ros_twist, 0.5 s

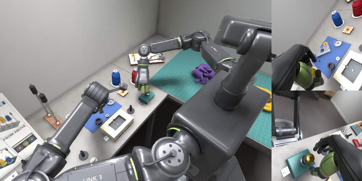R 418 -106 83, -1 -1 -100, -67 74 0, 44, tips 11 15 124, 24 74 125, 7 74 125, -10 40 66, -22 39 59. L 418 195 190, 0 1 -100, -96 30 0, 12, tips 17 -28 106, 17 -66 107, 7 -43 74, -10 -40 66, -22 -40 59. Base. Camera -17 401 782, 49 -49 -73, -69 -72 2

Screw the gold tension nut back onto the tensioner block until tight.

right_twist: {linear: {x: 0.002, y: 0.014, z: 0.000}, angular: {x: 0.00, y: 0.00, z: 0.00}}
right_gripper: {position: 0.040}
right_thumb: {thumb_x: 0.004, thumb_y: 0.006, thumb_z: 0.000}
right_index: {index_x: 0.000, index_y: 0.000, index_z: 0.000}
right_middle: {middle_x: 0.000, middle_y: 0.000, middle_z: 0.000}
right_ring: {ring_x: 0.000, ring_y: 0.000, ring_z: 0.000}
right_little: {little_x: 0.000, little_y: 0.000, little_z: 0.000}
left_twist: {linear: {x: 0.000, y: 0.001, z: 0.000}, angular: {x: 0.00, y: 0.00, z: 0.00}}
left_gripper: {position: 0.012}
left_thumb: {thumb_x: 0.000, thumb_y: 0.000, thumb_z: 0.000}
left_index: {index_x: 0.000, index_y: 0.000, index_z: 0.000}
left_middle: {middle_x: 0.000, middle_y: 0.000, middle_z: 0.000}
left_ring: {ring_x: 0.000, ring_y: 0.000, ring_z: 0.000}
left_little: {little_x: 0.000, little_y: 0.000, little_z: 0.000}
cmd_vel: {linear: {x: 0.000, y: 0.000}, angular: {z: 0.000}}
